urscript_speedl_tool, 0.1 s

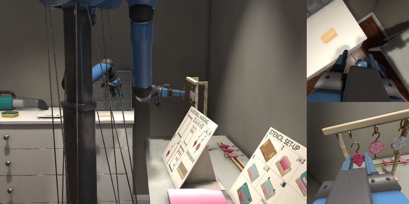R 173 267 1911, 99 9 6, 6 1 -100, 39. L -225 300 2042, 23 88 41, 77 10 -63, 61. Base. Camera 554, 0 16 99, 100 -1 0

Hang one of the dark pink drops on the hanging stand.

speedl(in_tool([0.003, -0.008, 0.008, 0.00, 0.00, 0.00]), a=5) # right
rq_move(168) # right
speedl(in_tool([0.000, 0.000, 0.000, 0.00, 0.00, 0.00]), a=5) # left
rq_move(91) # left
set_base([0.000, 0.000, 0.00])
